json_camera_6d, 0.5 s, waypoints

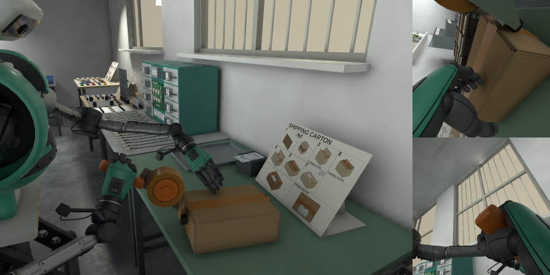R -264 59 819, -20 -42 88, 45 -84 -30, 0, tips 13 49 118, 20 37 76, 5 34 75, -8 28 74, -19 28 73. L 17 161 967, 57 75 32, -22 -24 95, 72, tips 15 -3 124, 21 -90 125, 4 -90 125, -13 -90 121, -27 -91 109. Base. Camera 574, 1 -95 -31
{"right": {"position": [-0.264, 0.059, 0.819], "rotation": [-0.871, -0.334, -0.360, 0.448, -0.841, -0.303], "gripper": 0.000, "thumb": [0.013, 0.049, 0.118], "index": [0.020, 0.037, 0.076], "middle": [0.005, 0.034, 0.075], "ring": [-0.008, 0.028, 0.074], "little": [-0.019, 0.028, 0.073]}, "left": {"position": [0.017, 0.161, 0.967], "rotation": [-0.789, 0.613, -0.031, -0.220, -0.236, 0.947], "gripper": 0.072, "thumb": [0.015, -0.003, 0.124], "index": [0.021, -0.090, 0.125], "middle": [0.004, -0.090, 0.125], "ring": [-0.013, -0.090, 0.121], "little": [-0.027, -0.091, 0.109]}, "base": [0.000, 0.000, 0.000]}

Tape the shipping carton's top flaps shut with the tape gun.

{"right": {"position": [-0.256, 0.057, 0.821], "rotation": [-0.879, -0.321, -0.352, 0.431, -0.851, -0.301], "gripper": 0.000, "thumb": [0.014, 0.064, 0.112], "index": [0.019, 0.035, 0.070], "middle": [0.005, 0.034, 0.070], "ring": [-0.009, 0.027, 0.070], "little": [-0.016, 0.028, 0.068]}, "left": {"position": [0.014, 0.174, 0.977], "rotation": [-0.802, 0.598, -0.014, -0.223, -0.277, 0.935], "gripper": 0.057, "thumb": [0.015, -0.003, 0.124], "index": [0.025, -0.076, 0.127], "middle": [0.004, -0.090, 0.125], "ring": [-0.013, -0.091, 0.121], "little": [-0.028, -0.092, 0.108]}, "base": [0.000, 0.000, 0.000]}
